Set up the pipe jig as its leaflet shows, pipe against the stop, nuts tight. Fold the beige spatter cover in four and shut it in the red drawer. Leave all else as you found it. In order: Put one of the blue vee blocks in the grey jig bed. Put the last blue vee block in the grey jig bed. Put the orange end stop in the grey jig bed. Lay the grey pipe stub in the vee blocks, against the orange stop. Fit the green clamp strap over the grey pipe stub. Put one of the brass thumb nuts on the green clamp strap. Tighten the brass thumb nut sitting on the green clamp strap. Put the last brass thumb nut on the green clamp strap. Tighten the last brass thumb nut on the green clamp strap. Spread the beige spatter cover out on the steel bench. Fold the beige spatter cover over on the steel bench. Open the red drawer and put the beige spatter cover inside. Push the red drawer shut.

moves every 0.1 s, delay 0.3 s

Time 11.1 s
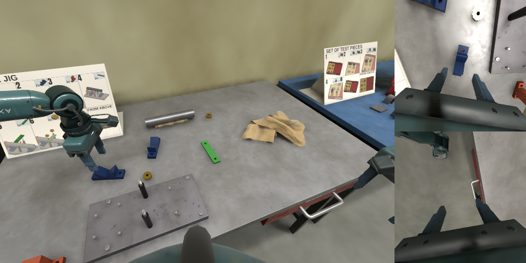C542 R599593297500600500472500596070e630514233 L422607337500600500506500400058e380529279 E500541

hold
L501511501
L502522502
L503529502
L502531503
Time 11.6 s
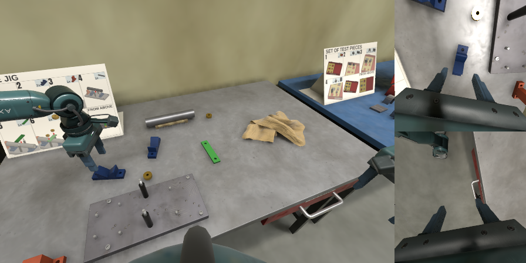C542 R599594297500600500472500596070e629514233 L422609337500600500506500400058e380529280 E500541

L501529501
L501525500
L500519500
L500514500
L500508500
